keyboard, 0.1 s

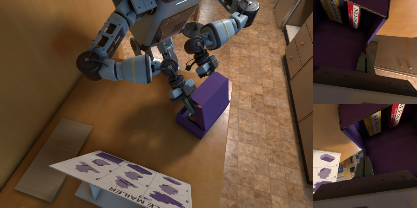R 159 637 412, 51 65 -56, 77 -5 63, 2. L 293 629 557, 60 64 -48, 60 5 80, 2. Base. Camera 1544, 1 82 57, 100 -1 0

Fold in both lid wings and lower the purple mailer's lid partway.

R> a4 f8 w4 k3 l3 x2 L> a4 f8 w4 k3 l3 x2
